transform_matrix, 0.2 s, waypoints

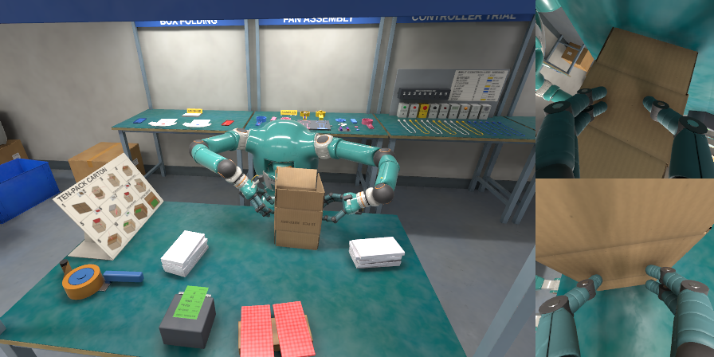R 588 55 135, -10 70 -71, 99 13 -2, 60, tips 0 -40 146, 12 36 146, -12 37 146. L 560 268 132, -8 -87 -49, 93 12 -35, 49, tips 0 34 145, 12 -32 146, -12 -32 146. Base. Camera 1513 285 765, -86 -22 -46, -24 97 -1
right matrix: -0.081 0.991 -0.102 0.588 0.704 0.130 0.699 0.055 0.706 -0.015 -0.708 0.135; gripper: 0.060; thumb: 0.000 -0.040 0.146; index: 0.012 0.036 0.146; middle: -0.012 0.037 0.146
left matrix: -0.362 0.929 -0.075 0.560 0.484 0.118 -0.867 0.268 -0.797 -0.350 -0.492 0.132; gripper: 0.049; thumb: 0.000 0.034 0.145; index: 0.012 -0.032 0.146; middle: -0.012 -0.032 0.146
base: 0.000 0.000 0.000

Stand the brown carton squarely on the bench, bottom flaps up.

right matrix: -0.104 0.987 -0.124 0.588 0.694 0.162 0.702 0.059 0.713 -0.013 -0.701 0.131; gripper: 0.059; thumb: 0.000 -0.039 0.146; index: 0.012 0.036 0.147
left matrix: -0.375 0.926 -0.045 0.560 0.475 0.151 -0.867 0.267 -0.796 -0.347 -0.497 0.127; gripper: 0.056; thumb: 0.000 0.039 0.146; index: 0.012 -0.037 0.146; middle: -0.012 -0.038 0.147
